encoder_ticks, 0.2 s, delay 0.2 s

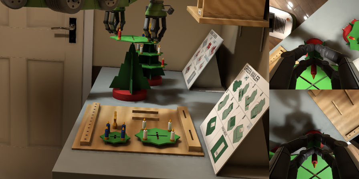R joints -12 31 49 32 121 146 -63, 626 -83 293, 0 -2 -100, -96 -29 1, 0, tips 18 -7 146, 18 6 146, -18 7 147, -18 -6 147. L joints -6 6 71 41 107 162 -49, 556 147 293, 0 0 -100, 96 29 0, 0, tips 18 8 146, 18 -5 146, -18 -7 146, -18 7 146. Torso joints 822. Base. Camera -472 -1653 578, 52 81 -26, 85 -53 6
1909,2396,2602,2416,3420,3705,1326,0,18,-7,146,18,6,146,-18,7,147,-18,-6,147,1976,2111,2858,2513,3268,3893,1487,0,18,8,146,18,-5,146,-18,-7,146,-18,7,146,822,0,0,2048

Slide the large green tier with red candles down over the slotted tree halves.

1896,2405,2586,2424,3433,3700,1344,0,18,-5,144,18,3,145,-18,2,144,-18,-1,144,1988,2110,2855,2518,3276,3889,1481,0,18,5,144,18,-1,145,-18,-1,144,-18,1,144,822,0,0,2048
